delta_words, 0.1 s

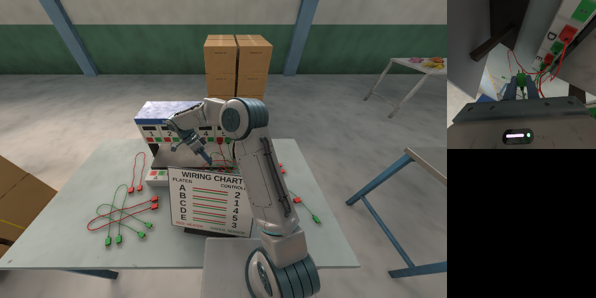R -70 535 466, 56 79 -25, -26 45 85, 19. Base. Camera 766, 0 70 71, 100 0 0

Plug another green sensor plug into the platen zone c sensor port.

R left 50 down 12 away 19 tipaway 12 cw 6 tipright 3 close 19 B500500500
